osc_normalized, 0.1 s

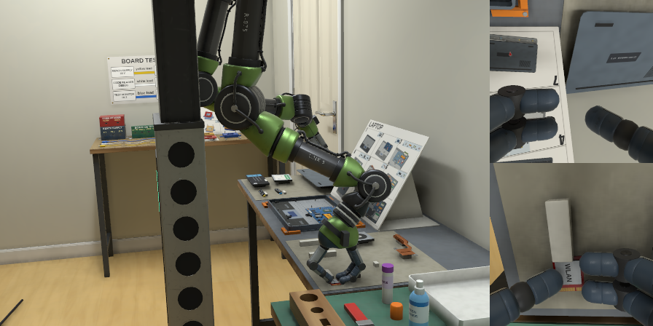R 198 -306 802, -8 0 -100, 100 2 -8, 12, tips 0 -15 129, 12 14 130, -12 14 130. L 389 389 971, 50 27 -82, -7 96 27, 18, tips 0 19 129, 12 -17 131, -12 -17 130. Base. Camera -182 -1409 1327, 16 97 -20, 98 -17 -4

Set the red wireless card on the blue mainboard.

[0.000, 0.000, 0.051, 0.000, 0.000, 0.000, 1.00, 0.000, 0.000, 0.000, 0.000, 0.000, 0.000, 0.000, 0.000, 0.000, 0.000, 0.000, 0.000, 0.000, 0.000, 0.000, 0.71, 0.000, 0.000, 0.000, 0.000, 0.000, 0.000, 0.000, 0.000, 0.000, 0.000, 0.000, 0.000]
